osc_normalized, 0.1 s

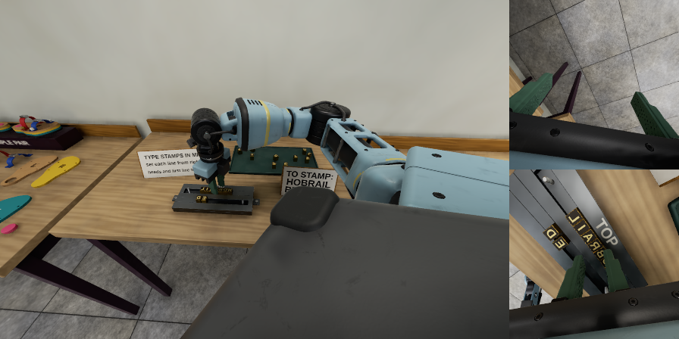R 485 -288 59, 1 1 -100, 22 -98 0, 27. L 419 285 313, 0 0 -100, 0 100 0, 110. Base. Head -52 41. Camera 166 -66 458, 46 -59 -66, -79 -61 0

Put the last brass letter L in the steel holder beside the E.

[-0.051, -0.146, 0.014, 0.001, -0.002, -0.320, 0.51, 0.000, 0.000, 0.000, 0.000, 0.000, 0.000, -1.00, 0.000, 0.000, 0.000, 0.000, 0.000]
